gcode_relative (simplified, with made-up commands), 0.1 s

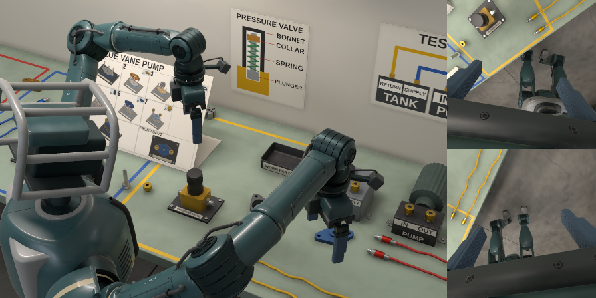R 503 -203 402, 0 0 -100, 0 -100 0, 110. L 353 226 407, 0 0 -100, -7 -100 0, 109. Base. Camera 48 -1073 1363, 22 76 -61, 96 -29 -1

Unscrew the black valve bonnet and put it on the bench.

T2 G91 G1 X2.7 Y9.7 Z-14.7 A0.1 B-0.1 C-10.7 S70.0
